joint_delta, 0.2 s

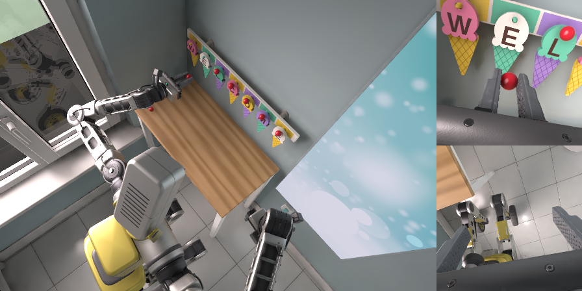R joints -11 141 46 94 145 -105 39, 330 -233 286, 0 0 -100, 0 -100 0, 110. L joints 111 99 -83 129 49 -50 50, 457 419 255, 98 13 -13, 13 -99 0, 21. Torso joints 158. Base. Camera 98 -226 1178, 29 32 -90, 84 -54 8

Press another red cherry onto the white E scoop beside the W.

L490459473442336595606479 B500500500
